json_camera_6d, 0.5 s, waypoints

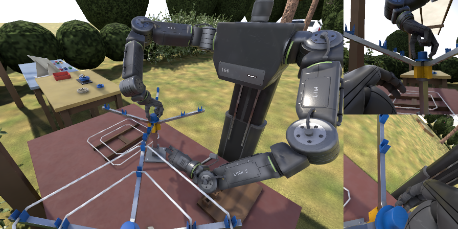R -83 10 737, 1 86 51, 75 -34 57, 37, tips 12 14 105, 20 64 105, 5 64 105, -8 34 56, -18 33 49. L 16 160 667, -22 2 98, 84 52 17, 40, tips 12 -13 105, 20 -66 105, 5 -65 105, -9 -34 55, -18 -33 50. Base. Camera 641, 1 -86 -52
{"right": {"position": [-0.083, 0.010, 0.737], "rotation": [-0.665, -0.376, 0.645, 0.746, -0.341, 0.572], "gripper": 0.037, "thumb": [0.012, 0.014, 0.105], "index": [0.020, 0.064, 0.105], "middle": [0.005, 0.064, 0.105], "ring": [-0.008, 0.034, 0.056], "little": [-0.018, 0.033, 0.049]}, "left": {"position": [0.016, 0.160, 0.667], "rotation": [0.506, -0.852, 0.134, 0.835, 0.522, 0.173], "gripper": 0.040, "thumb": [0.012, -0.013, 0.105], "index": [0.020, -0.066, 0.105], "middle": [0.005, -0.065, 0.105], "ring": [-0.009, -0.034, 0.055], "little": [-0.018, -0.033, 0.050]}, "base": [0.000, 0.000, 0.000]}

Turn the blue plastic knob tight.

{"right": {"position": [-0.084, 0.008, 0.737], "rotation": [-0.978, -0.114, 0.173, 0.207, -0.506, 0.837], "gripper": 0.037, "thumb": [0.012, 0.014, 0.105], "index": [0.020, 0.064, 0.105], "middle": [0.005, 0.063, 0.105], "ring": [-0.008, 0.034, 0.055], "little": [-0.018, 0.033, 0.049]}, "left": {"position": [0.016, 0.160, 0.667], "rotation": [0.506, -0.852, 0.135, 0.835, 0.523, 0.172], "gripper": 0.040, "thumb": [0.013, -0.012, 0.105], "index": [0.019, -0.066, 0.105], "middle": [0.005, -0.065, 0.105], "ring": [-0.009, -0.034, 0.055], "little": [-0.018, -0.033, 0.049]}, "base": [0.000, 0.000, 0.000]}
